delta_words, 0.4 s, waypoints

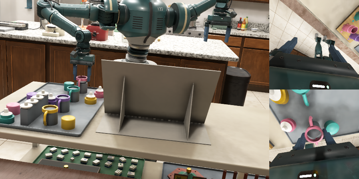R -227 417 1483, 0 100 0, -99 0 13, 57. L 430 184 1576, 0 100 0, -96 0 -29, 110. Base. Camera 494, 2 29 96, 100 -8 0

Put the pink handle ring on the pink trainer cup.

R right 18 up 79 near 2 tipaway 0 close 10 L right 0 B500500500
